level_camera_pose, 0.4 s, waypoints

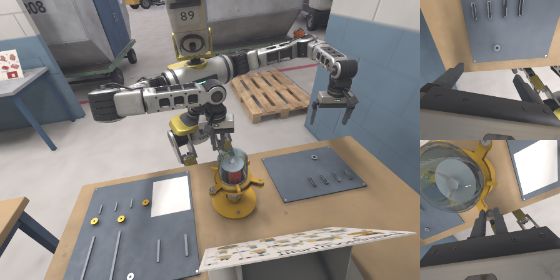R -17 471 547, -1 100 0, -100 -1 4, 18. L 423 498 681, 0 100 0, -99 0 15, 110. Base. Camera 676, -6 63 78, 100 10 0
R496618387499600500400499504018 L606625420500600500401500515110 B500500500

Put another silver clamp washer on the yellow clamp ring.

R503622391500600500400500498000 L606625420500600500401500516110
